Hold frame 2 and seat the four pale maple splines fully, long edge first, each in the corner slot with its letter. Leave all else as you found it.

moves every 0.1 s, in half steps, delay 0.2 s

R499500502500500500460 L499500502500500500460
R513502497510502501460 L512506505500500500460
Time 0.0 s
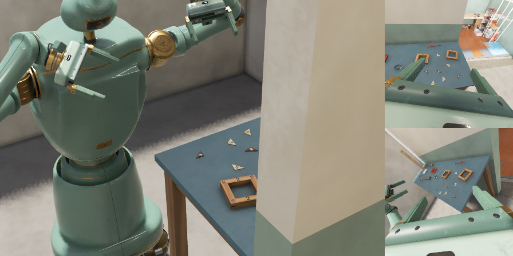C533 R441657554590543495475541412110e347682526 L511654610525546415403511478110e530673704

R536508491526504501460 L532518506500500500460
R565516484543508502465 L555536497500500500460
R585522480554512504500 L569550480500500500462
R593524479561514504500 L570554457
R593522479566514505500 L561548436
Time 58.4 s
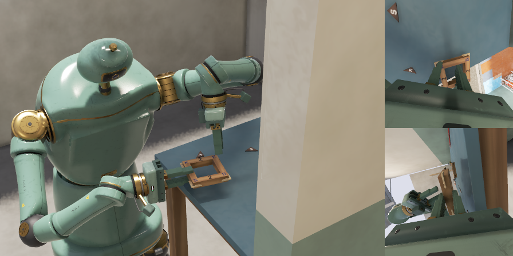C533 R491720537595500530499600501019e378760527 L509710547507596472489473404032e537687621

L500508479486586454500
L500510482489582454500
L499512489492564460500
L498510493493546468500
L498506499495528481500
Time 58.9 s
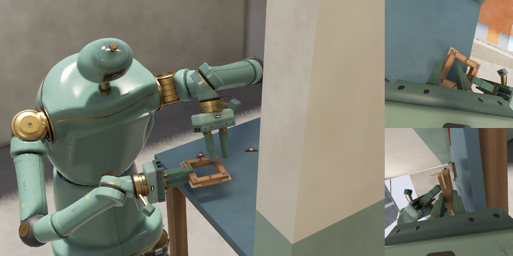C533 R491720537595500530499600501019e378760527 L509712541513587452416484448032e540690624

L499502502498514490500
hold
hold
L500498503500500500500
hold
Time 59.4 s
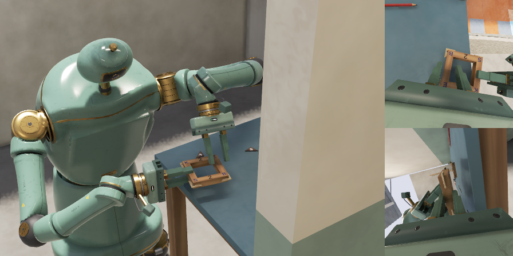C533 R491720537595500530499600501019e378760527 L509714540515582445404498471032e541691626

L499498502
hold
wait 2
L499514502500500500497
L499526502500500500490
L500524500
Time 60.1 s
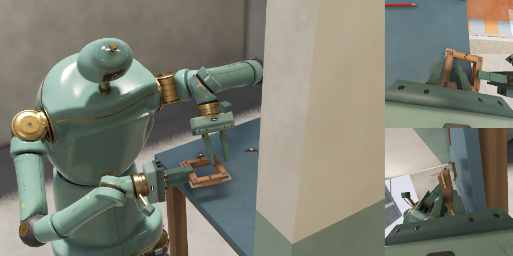C533 R491720537595500530499600501019e378760527 L509714540515582445404498471032e541691626

L500512500
L499504502
hold
hold
L499498502500500500497
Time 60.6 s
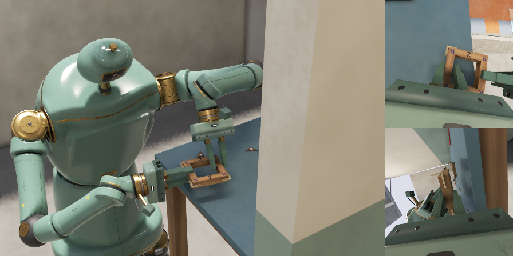C533 R491720537595500530499600501019e378760527 L509719540515582445404498471022e542693626

hold
L499498502498500499497
hold
L499498502500500500497
hold
L499498502500500500492
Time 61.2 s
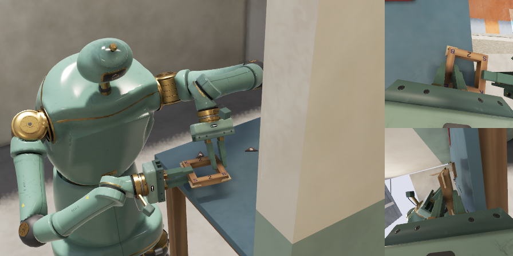C533 R491720537595500530499600501019e378760527 L509719540516582445404499471017e542693626

hold
hold
hold
R499498502500500500510
hold
R499498502500500500511
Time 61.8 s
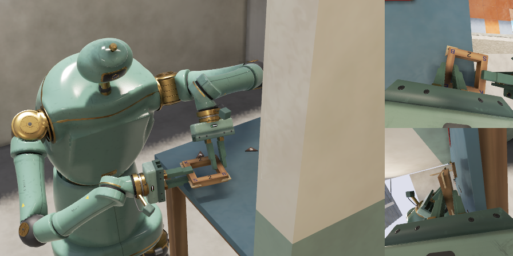C533 R491720537595500530500600501019e378761527 L509719540516582445404499471017e542693626

hold
hold
hold
R491498498500500500504 L501498498
R475498492 L507498495
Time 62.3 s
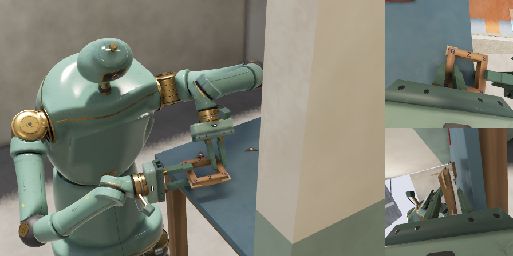C533 R491720537595500530499600501040e378761527 L509719540516582445404499471017e542693626

R459498489 L513498490
R451498487 L520498485
R455498488 L524498481
R466498490 L525498479
R481498495 L524498481
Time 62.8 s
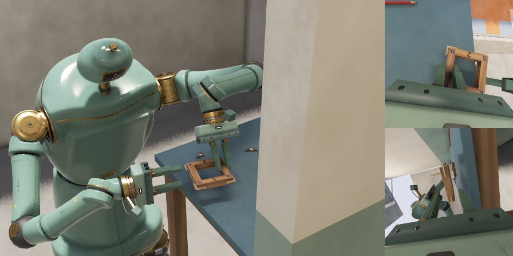C533 R482720534595500530499600501044e372761526 L513719537515582445404498471017e542694626

R492498501 L524496481
L524496481
L524498481498500499500
L525498479
L525498479
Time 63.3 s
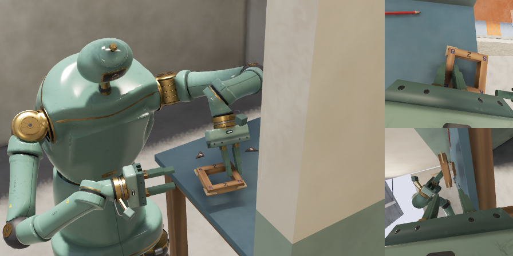C533 R479720533595500530499600501044e367761526 L519719531515582445404499471017e542695624

L524498481
L524498481
L524496481
L524498481
L524500481
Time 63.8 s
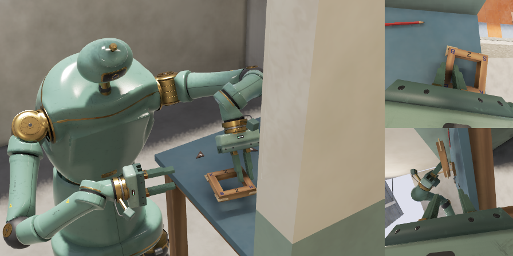C533 R479720533595500530499600501044e367761526 L526719525516582445404499471017e541696621

L524502481498500499500
L521508484
L520514485
L516520487
L509524492
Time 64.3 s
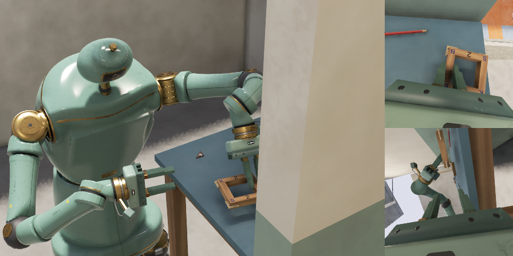C533 R479720533595500530499600501044e367761526 L533721520516582445404499471017e540697618

L505524497
L503520500
L500514500
L499508502
L499506502
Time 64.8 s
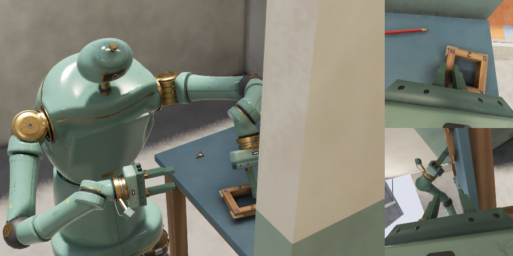C533 R479720533595500530499600501044e367761526 L535727518516582444404499471017e540701617

L499504502
L499502502
hold
L499502502
hold
hold
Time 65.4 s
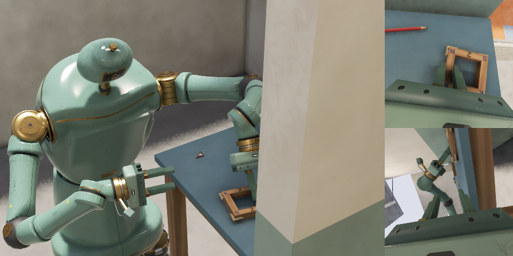C533 R479720533595500530499600501044e367761526 L535729518516582444404499471017e541702617

L499502502500500500513
hold
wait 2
L499486502
L499470502
L494454513
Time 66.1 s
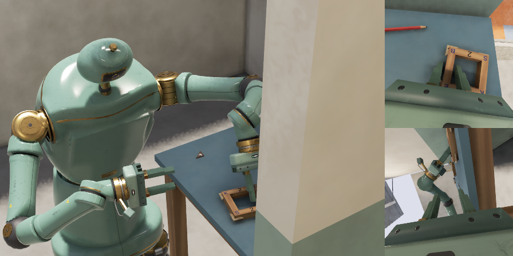C533 R479720533595500530499600501044e367761526 L535729518516582444404499471030e541702617

L486440530
L476436550500498500540
L467446564502498501540
L470460561502500501540
L478470545503500500510
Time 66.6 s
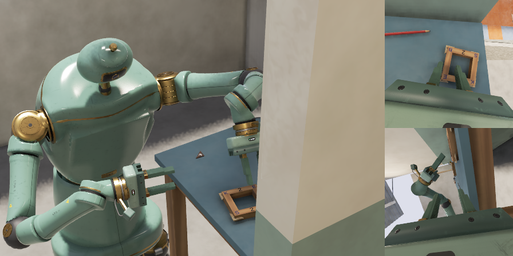C533 R479720533595500530499600501044e367761526 L532717524516581444404499470034e541696621

L488480524
L494492510
hold
hold
hold
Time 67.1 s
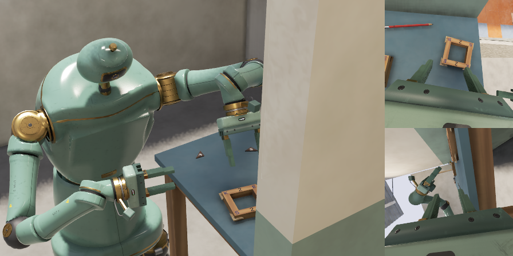C533 R479720533595500530499600501044e367761526 L527710534517582445405499470075e542692627

hold
hold
hold
hold
hold
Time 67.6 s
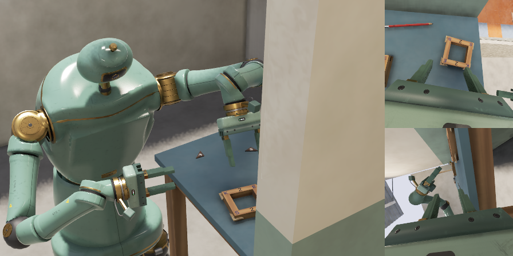C533 R479720533595500530499600501044e367761526 L527710534517582446405499470075e542692627

hold
hold
hold
hold
hold
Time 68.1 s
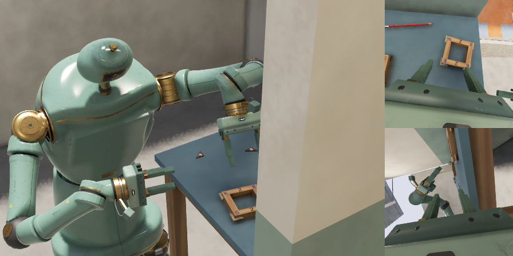C533 R479720533595500530499600501044e367761526 L527710534517582446405499470075e542692627

done
